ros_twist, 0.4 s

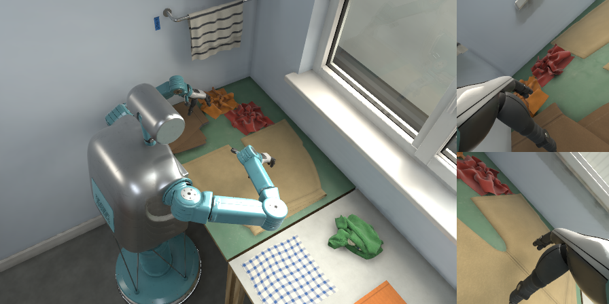R 531 -144 862, 0 0 -100, 100 0 0, 96, tips 15 -12 123, 21 106 124, 4 106 125. L 501 301 908, 0 0 -100, -100 0 0, 96, tips 15 12 123, 21 -106 124, 4 -106 125. Base. Camera -215 -817 2218, 40 48 -78, 80 -60 3

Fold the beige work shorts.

right_twist: {linear: {x: 0.000, y: 0.000, z: 0.000}, angular: {x: 0.00, y: 0.00, z: 0.00}}
right_gripper: {position: 0.096}
right_thumb: {thumb_x: 0.000, thumb_y: 0.000, thumb_z: 0.000}
right_index: {index_x: 0.000, index_y: 0.000, index_z: 0.000}
right_middle: {middle_x: 0.000, middle_y: 0.000, middle_z: 0.000}
left_twist: {linear: {x: 0.000, y: 0.000, z: 0.000}, angular: {x: 0.00, y: 0.00, z: 0.00}}
left_gripper: {position: 0.096}
left_thumb: {thumb_x: 0.000, thumb_y: 0.000, thumb_z: 0.000}
left_index: {index_x: 0.000, index_y: 0.000, index_z: 0.000}
left_middle: {middle_x: 0.000, middle_y: 0.000, middle_z: 0.000}
cmd_vel: {linear: {x: -0.038, y: -0.006}, angular: {z: -0.011}}
